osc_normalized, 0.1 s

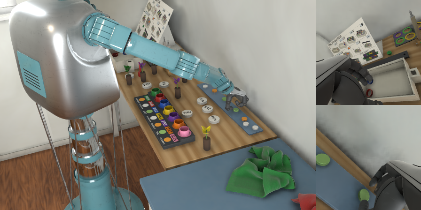R 561 -427 17, 0 1 -100, 91 -42 0, 21, tips 17 22 107, 17 72 108, 6 43 74. L 472 400 243, 0 0 -100, -100 -8 0, 47, tips 15 -16 125, 21 -78 126, 4 -78 126. Base. Camera -688 -1311 983, 56 64 -52, 72 -69 -8

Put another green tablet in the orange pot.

[0.003, -0.001, -0.021, 0.000, 0.000, 0.000, 0.69, 0.006, 0.013, 0.000, 0.006, -0.013, 0.000, 0.000, 0.000, 0.000, 0.000, 0.000, 0.000, 0.000, 0.000, 0.000, 0.02, 0.000, 0.000, 0.000, 0.000, 0.000, 0.000, 0.000, 0.000, 0.000, 0.000, 0.000, 0.000]
